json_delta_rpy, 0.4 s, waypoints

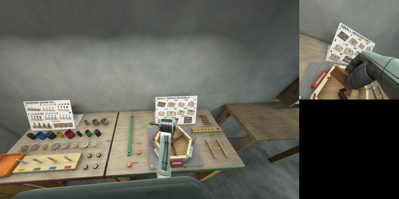R 196 497 209, 0 0 -100, 51 86 0, 1, tips 22 45 148, 31 67 150, 11 65 149, -14 52 67. Base. Head 86 42. Camera 37 84 902, 5 74 -67, 100 -7 0

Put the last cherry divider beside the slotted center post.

{"arm": {"position": {"x": 7.7, "y": -0.3, "z": -27.1}, "rotation": {"roll": 0.0, "pitch": 0.5, "yaw": -0.5}, "grip": 0.00, "thumb": {"thumb_x": -0.2, "thumb_y": 33.1, "thumb_z": -15.1}, "index": {"index_x": -3.7, "index_y": -16.1, "index_z": -7.1}, "middle": {"middle_x": -4.4, "middle_y": -17.2, "middle_z": -10.0}, "ring": {"ring_x": 0.0, "ring_y": 0.0, "ring_z": -0.1}}, "base": {"forward": -0.1, "left": 0.0, "turn_left": 0.0}}
